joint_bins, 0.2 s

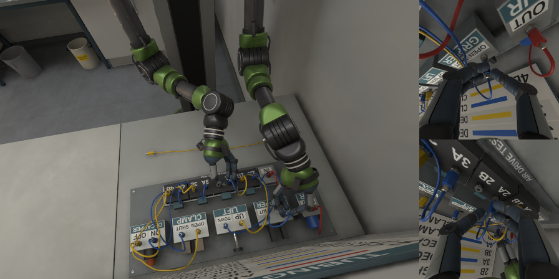R joints -35 12 94 127 68 96, 624 37 90, 57 21 -79, -63 72 -27, 15, tips 0 -16 145, 12 15 147, -12 16 147. L joints -5 20 86 148 52 72, 751 190 104, 55 -19 -81, 61 76 23, 6, tips 0 11 144, 12 -8 144, -12 -16 147. Torso joints 629. Base. Camera 813 -20 707, -48 4 -87, 17 98 -5

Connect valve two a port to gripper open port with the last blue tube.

129 134 125 134 138 119 0 128 138 123 128 121 124 128 121 125 128 132 127 131 135 120 15 128 127 129 128 130 129 128 129 128 128 128 128 128
